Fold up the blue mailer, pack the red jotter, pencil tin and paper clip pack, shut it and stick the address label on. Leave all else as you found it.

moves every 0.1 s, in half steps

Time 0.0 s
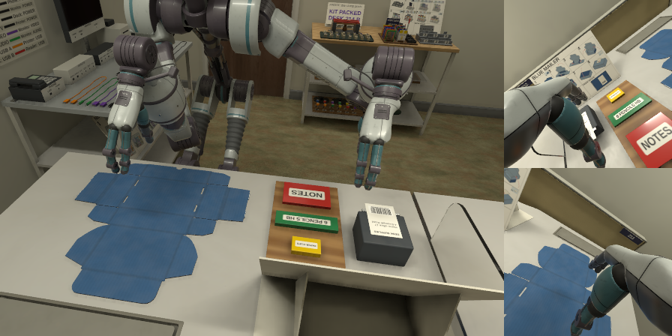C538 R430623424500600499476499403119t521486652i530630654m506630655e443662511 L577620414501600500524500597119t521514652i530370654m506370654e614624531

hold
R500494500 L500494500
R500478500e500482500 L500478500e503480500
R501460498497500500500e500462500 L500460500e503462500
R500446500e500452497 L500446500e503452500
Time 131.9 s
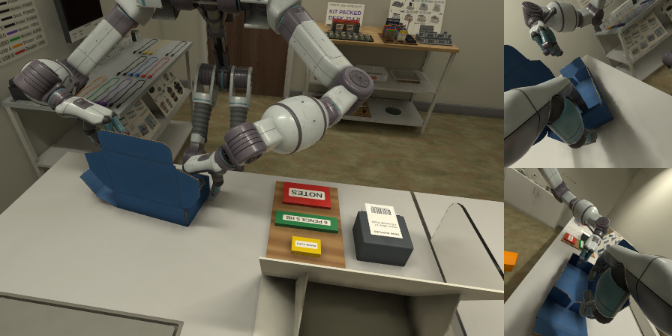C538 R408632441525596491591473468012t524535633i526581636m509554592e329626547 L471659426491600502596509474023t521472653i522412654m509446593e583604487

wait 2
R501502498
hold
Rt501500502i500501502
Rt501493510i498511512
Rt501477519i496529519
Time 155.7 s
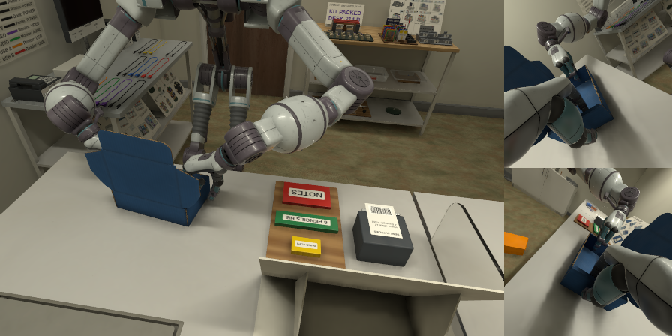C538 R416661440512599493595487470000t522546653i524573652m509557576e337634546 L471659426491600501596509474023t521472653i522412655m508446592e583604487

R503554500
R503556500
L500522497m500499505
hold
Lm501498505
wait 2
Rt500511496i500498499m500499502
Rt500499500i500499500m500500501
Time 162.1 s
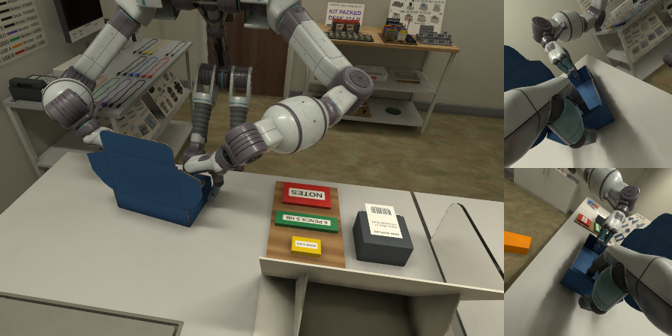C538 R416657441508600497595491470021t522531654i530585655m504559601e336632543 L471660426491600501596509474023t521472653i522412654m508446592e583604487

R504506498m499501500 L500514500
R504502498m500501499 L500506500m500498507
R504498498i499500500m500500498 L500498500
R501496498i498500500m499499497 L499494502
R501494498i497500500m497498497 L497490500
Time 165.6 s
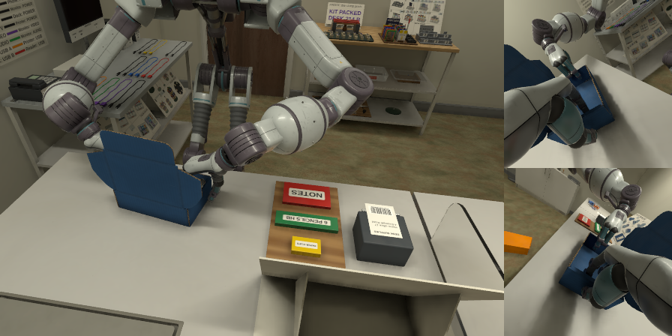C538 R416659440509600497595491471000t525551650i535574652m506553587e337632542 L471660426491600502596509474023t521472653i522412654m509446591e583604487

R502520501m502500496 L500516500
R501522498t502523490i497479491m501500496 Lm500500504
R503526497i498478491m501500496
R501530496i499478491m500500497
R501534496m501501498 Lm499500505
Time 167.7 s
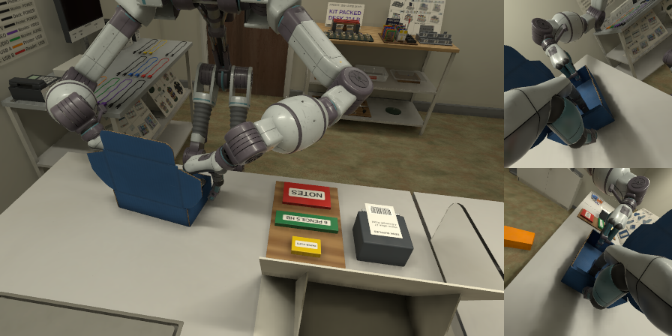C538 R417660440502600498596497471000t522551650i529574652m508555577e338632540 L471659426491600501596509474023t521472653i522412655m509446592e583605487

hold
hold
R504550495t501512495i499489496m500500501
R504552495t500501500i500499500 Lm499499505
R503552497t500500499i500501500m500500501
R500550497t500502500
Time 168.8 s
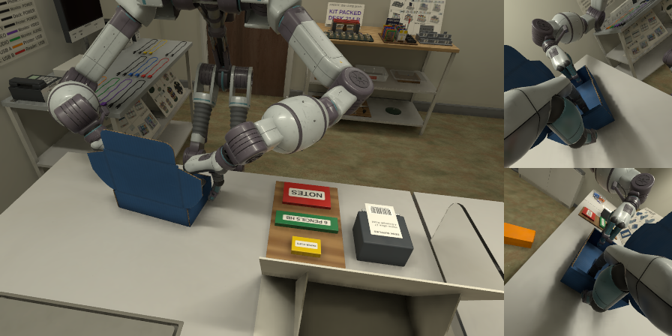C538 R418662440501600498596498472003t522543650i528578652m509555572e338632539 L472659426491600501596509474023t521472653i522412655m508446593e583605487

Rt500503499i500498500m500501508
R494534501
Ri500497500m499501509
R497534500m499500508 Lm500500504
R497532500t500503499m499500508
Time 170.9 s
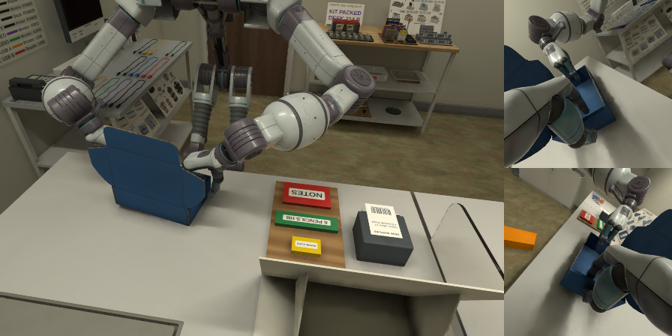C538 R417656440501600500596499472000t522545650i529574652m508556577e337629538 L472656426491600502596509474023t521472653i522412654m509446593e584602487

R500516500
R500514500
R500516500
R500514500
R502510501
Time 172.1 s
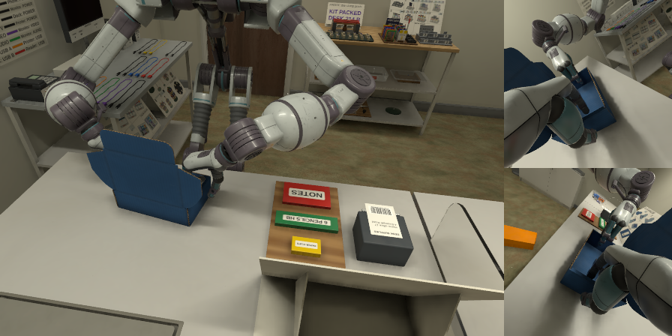C538 R417660440501600500596499472013t522534652i526582654m508554583e338631539 L472656426491600502596509474023t521472653i522412654m509446593e584602487

Ri495508501m500500508
Rt500496501i497504501m500501507
Rm500500506
Ri499501500m500500503
Rm500501504
Rm500501504
Rm500501505
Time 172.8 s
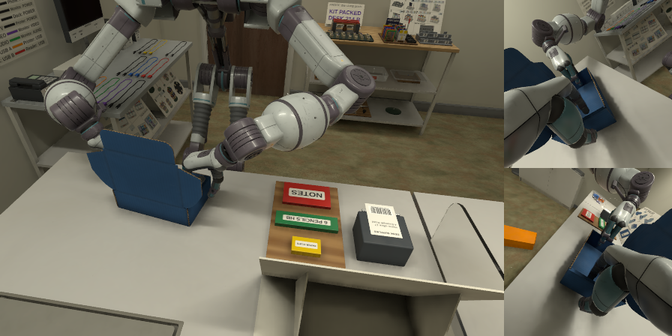C538 R417659440501600500596499471024t522527653i522589655m508554591e337631539 L471656426491600502596509474023t521472653i522412654m509446593e584602487

R500504500
Rm500502504
R500502500m500502504
R500498500
R500496500
R498494499
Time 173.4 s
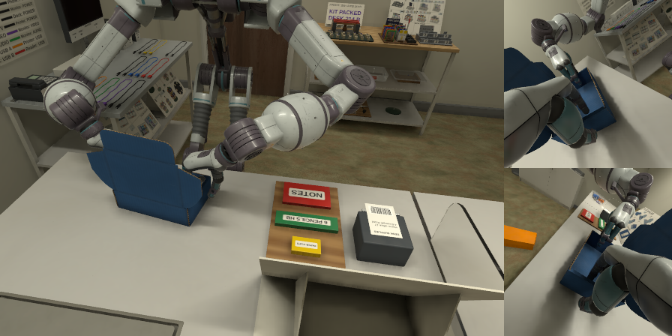C538 R417658440501600500596499471025t522527653i522589655m509555595e337630539 L472656426491600502596509474023t521472653i522412654m509446593e584602487

hold
Rm500499498
hold
Rm500499498
R500494500t500498500i500502500 L500496500t500502500i500498500
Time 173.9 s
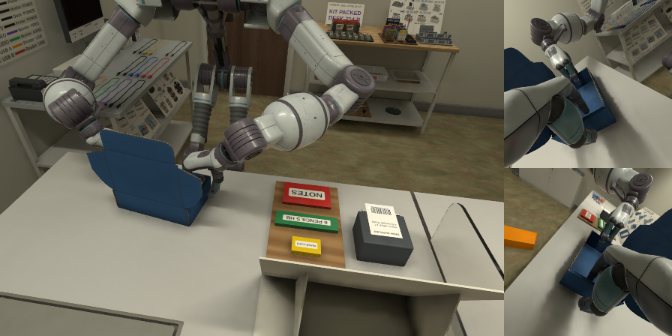C538 R416658440501600500596499472024t522527653i522589655m509554594e337630538 L471656426491600502596509474023t521472653i522412654m509446593e584602487

R500472500t500495500i500505500m500500499 L500468500t500506500i499494500
R499446502t500491500i499509500 L503434497500500497500t500509500i499491500
R497426503498502499500t500489500i499510500 L517406483496504489500t500511500i499489500
R492422506497502497500t500491500i500508500 L537400471494506482500t500511500i500489500e503438468
R477428512494508495500i500505500 L573428480497502485500t500512500i500489500e531442497
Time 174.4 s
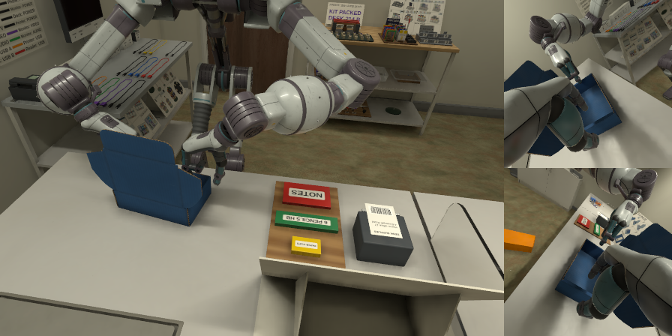C538 R416643440502600499596498471041t521516653i521600655m509554593e335626536 L476639423498600499596502472041t521484653i521399655m509446593e585593482

R459438521491514492500 L609466499499498492500t500512500i500489500e565460535
R449446531488518490500 L632492516500494497500t500512500i500489500e584472564
R441452537485520487500 L636500524502492501500t500511500i500489500e587472574
R437456536483520486500 L633502524502492501500t500511500i500489500
R435460535485520487500 L630506524502492501500t500511500i500491500
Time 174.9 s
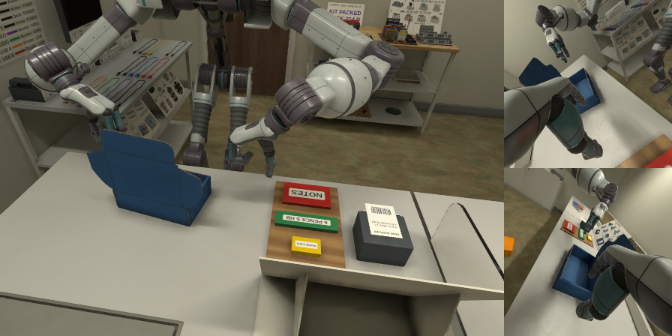C538 R403628448510598485589484457044t522514653i522602655m509554593e322623554 L509634426501600499597499477068t521502653i521381655m509446593e606584498

R442464530486520489500 L632510523502492501500t500511499i500490498
R453472526489516491500 L630518524502494501500t500508498i500493498
R473484517493510496500 L622532522502494501500e551464570
R489494507 L610542518502494501500e540466559
R497502500500500500500 L589544514503494500500
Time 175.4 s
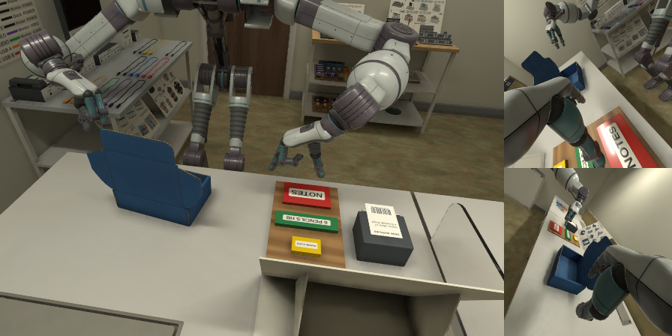C538 R393622453514596475582475448044t522514653i522602655m509554593e315619570 L542640432499600499599501483084t521514651i521374654m509446593e621575519

L564536511503496500500
L535520505
R498500499 L513506503
hold
hold
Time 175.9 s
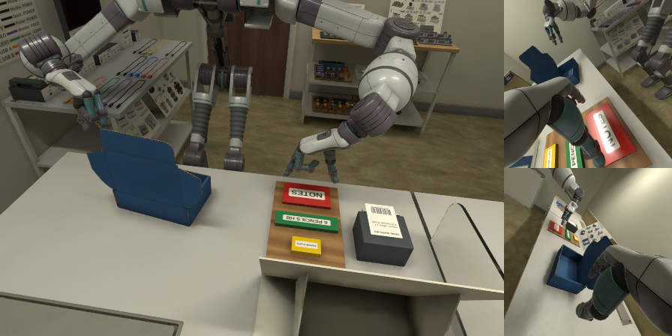C538 R392622453514596475582475449044t522514653i522602655m509554593e315619570 L551645434499600500599501485084t521514651i521373654m509446593e624574523

hold
hold
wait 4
Lt500502500i501493498m500499503
Lt501511495i503485493m499489519
Lt500521488i506477487m497452544
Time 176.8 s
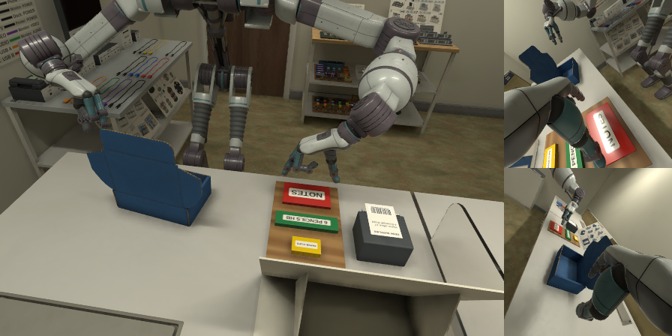C538 R392622453514596475582475449044t522514653i522602655m509554593e315619570 L551645434499600500599501485098t521520649i523364650m509441606e624574523

Lt501525483i507476482m495411538
Lt499520484m497414519
Lt500512489i503489489m502439495
Lt497505494m502474491
Lt500502498m502489495
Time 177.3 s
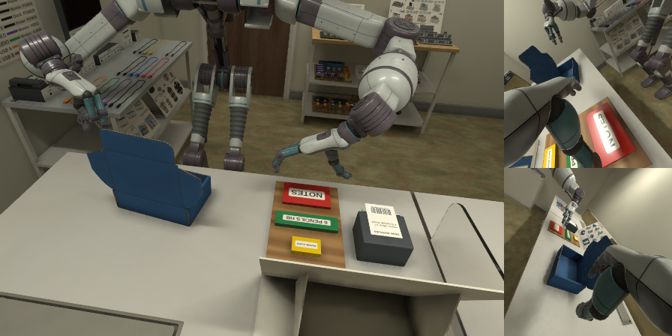C538 R392622453514596475582475449044t522514653i522602655m509554593e315619570 L550645434499600500599501484119t520544630i530341631m505342633e624574523

Lt500499500i500501501m501499500
L502524504500498500500t501495503i500505505m500505505
L502554507t501493508i500509509m500509509
L502576510t500489510i500511510m500510510
L502580510t500495506i500506505m500504505
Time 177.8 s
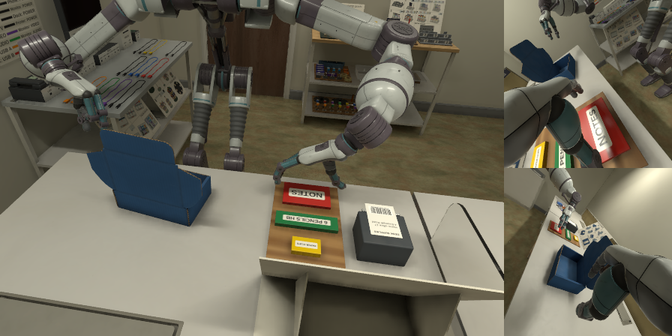C538 R392622453514596475582475449044t522514653i522602655m509554593e315619570 L551657435499600501599501485119t521536639i529351641m506350642e623576523

L502570507t500496503i500504503m500504503
L500550503
L500528500t500498501
Lt500498501e500496497
L500502500t500499500i500501501
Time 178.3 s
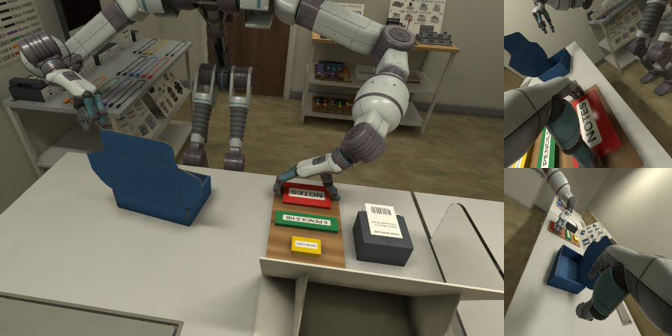C538 R392622453514596475582475449044t522514653i522602655m509554593e315619570 L551667436499600501599501485119t521532642i529353642m506353643e622580523

Lt500497501i500505502m500503501
Lt500490505i500510504m500506502
Lt500499500i501499499m500499500
Lt500502499
hold
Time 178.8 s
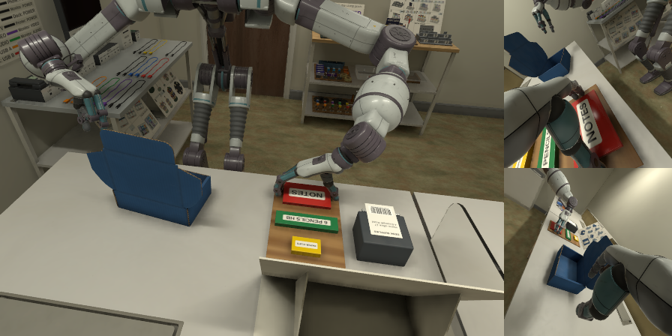C538 R392622453514596475582475449044t522514653i522602655m509554593e315619570 L551667436499600500599501485119t521530642i530354643m506353644e622580522

Lt500501500i500498500m500501501
L500502500t500495503i500503503m500505504
Lt500492505i500508506m500509506
L500504500500498500500t500489507i500511507m500511507
L500508500t500490506i500511507m500514508
L503510500t500494503i500506503m500511505
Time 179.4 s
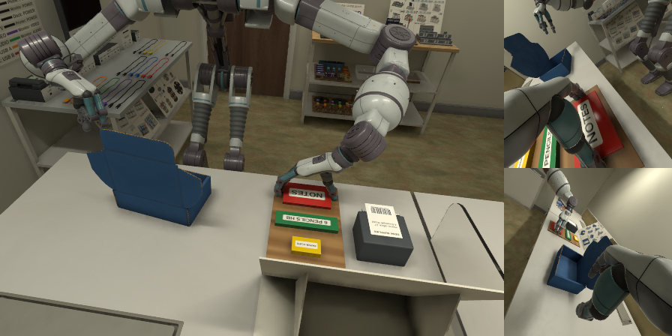C538 R392622453514596475582474449044t522514653i522602655m509554593e315619570 L551666436498600500599502486119t521526646i530362649m506356649e622580523

Lt500505496i500500499m499511504
Li500502500m499509502
L503514500t500491504i500506503m499508502
Lt501483508i500508504m499509502
L504512501499500494500t501482508i500508504
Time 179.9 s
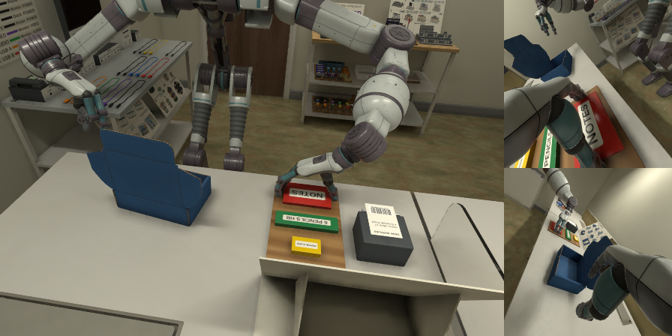C538 R392622453514596475582474449044t522514653i522602655m509554593e315619570 L551666436497600500599503486119t521527646i530364650m506358650e622580523

Lt500484506i499509503m500509502
Lt500486505
Li499509503
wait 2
L502510501
L502504501
L503502500
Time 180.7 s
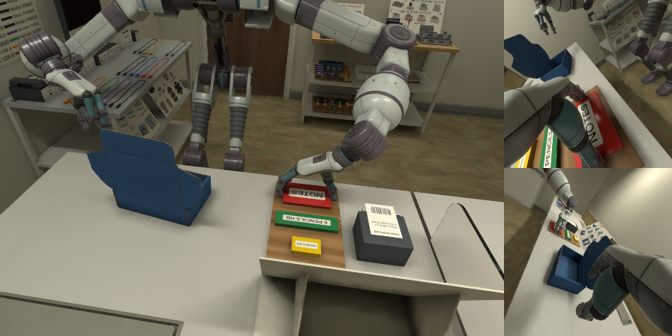C538 R392622453514596475582475449044t522514653i522602655m509554593e315619570 L551665436498600500599502486119t521524647i530363650m506361650e622579523

L503498500t500488504
L500480500
L500456500
L497426500t500489504i500510504m501504501
L493406499
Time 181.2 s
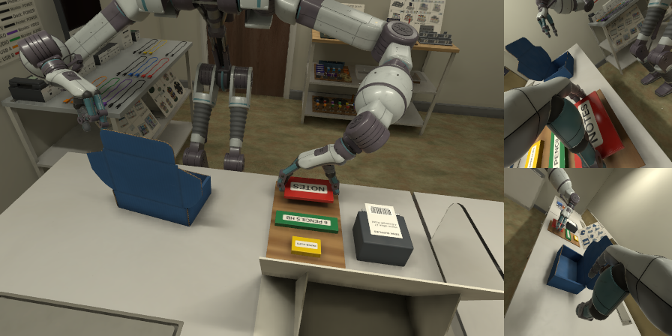C538 R393622453514596475582475449044t522514653i522602655m509554593e315619570 L551657436499600500599501486119t521524647i530363650m506363651e624576524

L470408496500502500500
L441424493502504501500
L415452490502506501500e477514458
L403476485500506500500e466526444
L395490486500508500500e460536441
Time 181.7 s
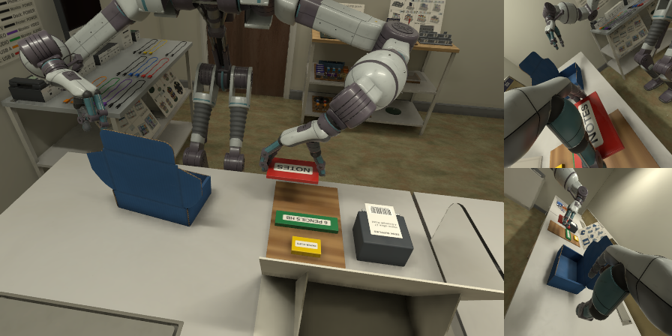C538 R392622453514596475582475449044t522514653i522602655m509554593e315619570 L534640434499600500598501482119t521525647i531363651m507363651e620577517

L394492488502508501500e456538440
L395492486502508501500e450532435
L395492486500506500500
L395490486500506500500
L395492489499508502500
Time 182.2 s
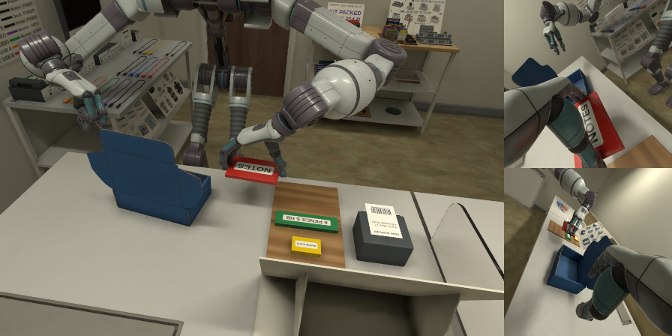C538 R392622453514596475582475449044t522514653i522602655m509554593e315619569 L506638430499600501597501476119t521525647i531363651m507363651e606586500

L395492489499508502500
L393496492500506500500e435520441
L393498495500504500500e435516444
L393500500499504502500e437518451
L397506506
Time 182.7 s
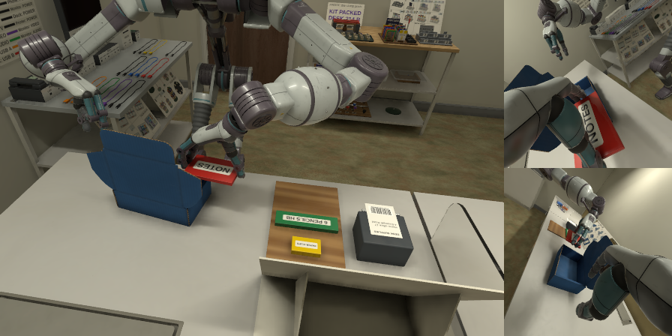C538 R392622453514596475582475449044t522514653i522602655m509554593e315619569 L478637428499600501595501470119t521525647i531363651m507363651e588592484

L396510510
L396512513i499510503m500504501
L396512513e431516464
L407510512
L424508510
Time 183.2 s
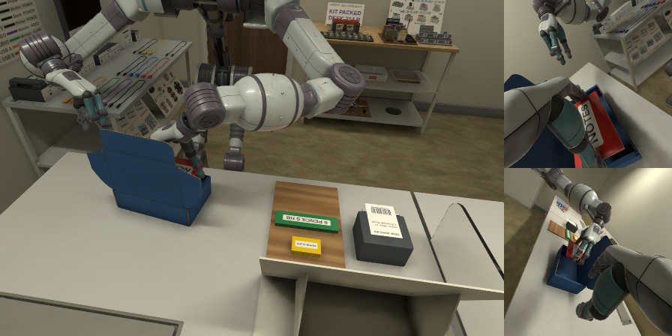C538 R392622453514596475582475449044t522514653i522602655m509554593e315619570 L450640431499600501595501470119t521525647i530364651m506363651e570597475

L455508507
L482502503
hold
L500500503
L499500502
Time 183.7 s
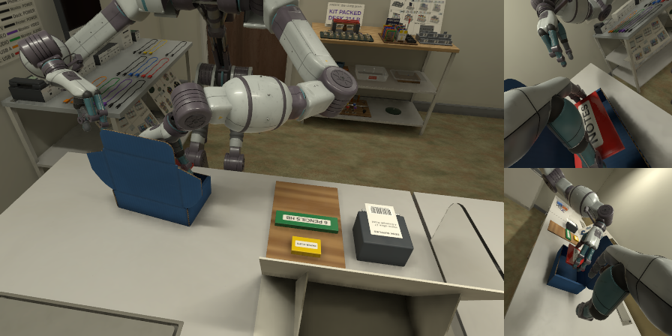C538 R393622453514596475582475449044t522514653i522602655m509554593e315619570 L444641432498600500595502470119t521525647i530364651m506363651e565599473

hold
hold
hold
L503524490
L502552481
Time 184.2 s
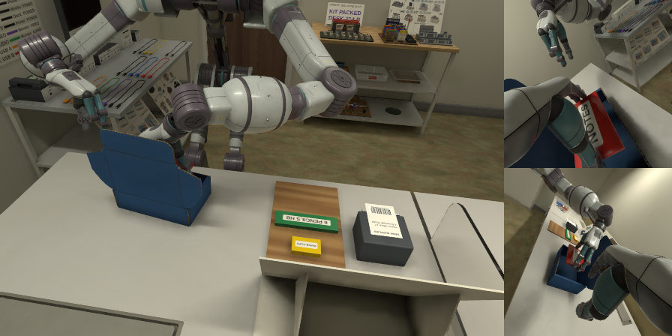C538 R392622453514596475582475449044t522514653i522602655m509554593e315619570 L444643431498600500595502470119t521525647i530364651m506363651e565599473

L501570483
L500574487e489522507
L501576496498502499500
L501568498
L500554503
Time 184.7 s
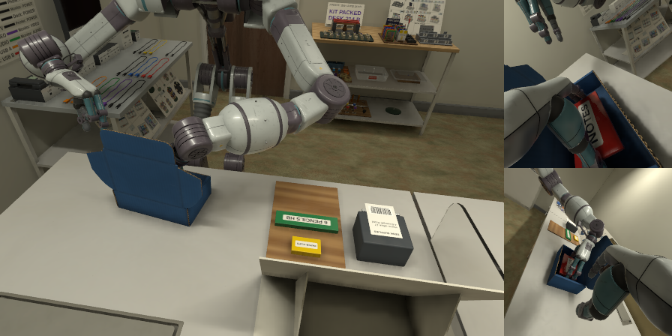C538 R392622453514596475582475449044t522514653i522602655m509554593e315619570 L444662429499600501595501469119t521525647i530364651m506363651e562607476

L500538500
L500520500
hold
L502508501
L500508500
